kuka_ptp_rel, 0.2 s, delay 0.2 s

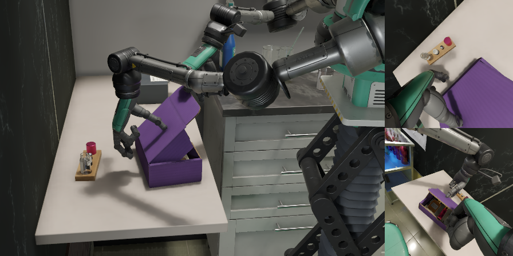R joints 39 53 -51 128 52 -71 37, 378 -88 179, -15 9 -98, 87 48 -9, 0, tips 21 44 81, 17 48 125, 6 43 74, -10 40 66, -22 39 60. L joints 59 -2 -50 44 42 -93 42, 515 3 95, -63 -9 -77, -76 -12 64, 96, tips 15 9 123, 24 -106 124, 6 -106 126, -10 -40 66, -21 -39 60. Torso joints 400. Base. Camera 347 1094 660, 4 -90 -44, -100 -5 2

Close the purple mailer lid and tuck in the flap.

R: PTP_REL {A1 -2.04, A2 -2.07, A3 -2.47, A4 -0.90, A5 -9.52, A6 3.87, A7 1.55}
L: PTP_REL {A1 0.24, A2 -0.23, A3 0.04, A4 -0.80, A5 0.05, A6 0.27, A7 -0.34}
